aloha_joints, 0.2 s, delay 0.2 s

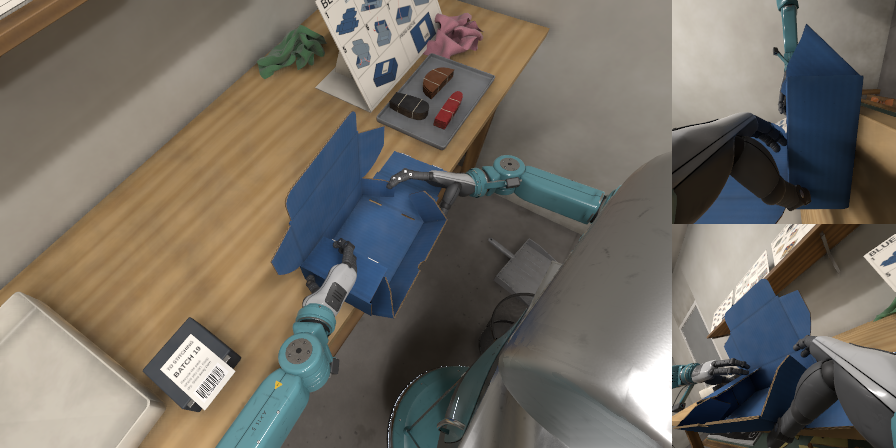R joints -17 38 13 108 137 -50 -29, 384 -248 907, 7 98 -19, 95 0 32, 96, tips -3 -5 122, 21 129 107, 1 131 107. L joints 84 38 -101 120 -6 -21 30, 472 -35 927, 70 -40 -60, 23 91 -33, 68, tips 15 -5 125, 21 -88 125, 4 -88 125. Torso joints 262. Base. Camera 229 172 1628, 35 -36 -87, -81 -58 -8
[1.459, 0.671, -1.766, 2.097, -0.103, -0.360, 0.521, 0.71, 0.015, -0.005, 0.125, 0.021, -0.088, 0.125, 0.004, -0.088, 0.125, -0.296, 0.668, 0.221, 1.893, 2.383, -0.869, -0.514, 1.00, -0.003, -0.005, 0.122, 0.021, 0.129, 0.107, 0.001, 0.131, 0.107, 0.262, 0.000, 0.000, 0.000]

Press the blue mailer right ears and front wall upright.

[1.461, 0.670, -1.769, 2.097, -0.101, -0.361, 0.520, 0.70, 0.015, -0.006, 0.125, 0.022, -0.087, 0.125, 0.004, -0.088, 0.125, -0.197, 0.665, 0.174, 1.832, 2.354, -0.888, -0.554, 1.00, 0.000, -0.014, 0.119, 0.021, 0.130, 0.107, 0.002, 0.132, 0.107, 0.262, 0.000, 0.000, 0.000]
